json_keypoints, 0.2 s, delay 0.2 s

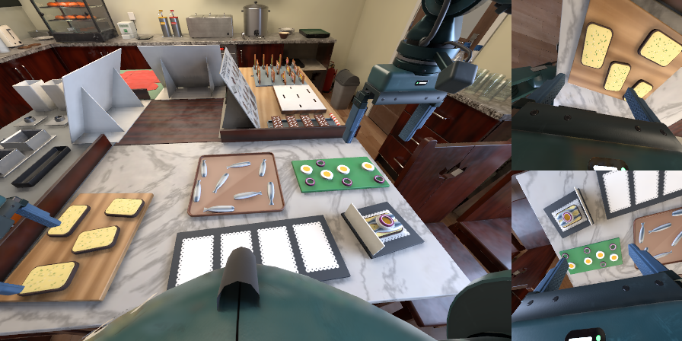R 397 -268 264, 0 0 -100, 0 100 0, 110. L 268 403 120, 6 -13 -99, 99 12 4, 110. Base. Camera 110 -5 467, 71 -5 -71, -7 -100 0
{"right": {"points": [397.4, -268.3, 383.6, 397.4, -333.3, 263.5, 397.4, -203.3, 263.6]}, "left": {"points": [261.1, 418.7, 238.6, 332.7, 411.1, 122.6, 203.8, 395.2, 117.0]}, "base": [0.0, 0.0, 0.000]}

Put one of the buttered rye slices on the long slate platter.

{"right": {"points": [397.4, -268.4, 383.8, 397.4, -333.4, 263.8, 397.4, -203.4, 263.8]}, "left": {"points": [251.4, 434.0, 235.8, 317.9, 438.0, 116.7, 188.3, 427.5, 115.0]}, "base": [-0.1, 0.1, 0.000]}
